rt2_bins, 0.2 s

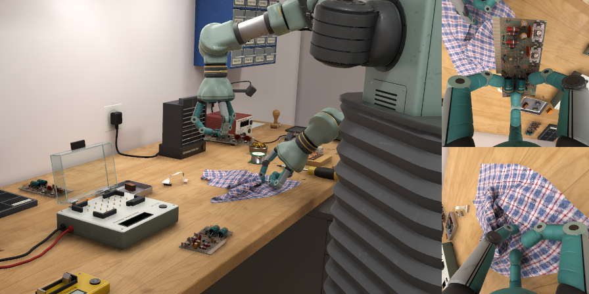R 571 151 772, 39 56 -73, -42 -60 -68, 9, tips 0 0 147, 16 9 109, -16 10 108. L 524 303 912, -9 -3 -100, -99 -12 10, 33, tips 0 32 133, 23 -14 131, -13 -7 132. Camera -817 650 1215, 94 -25 -23, -25 -97 4

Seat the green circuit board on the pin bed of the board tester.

0 128 128 141 128 128 128 228 128 128 128 128 128 128 128 128 128 121 135 126 128 126 114 222 128 127 128 129 129 128 128 128 128
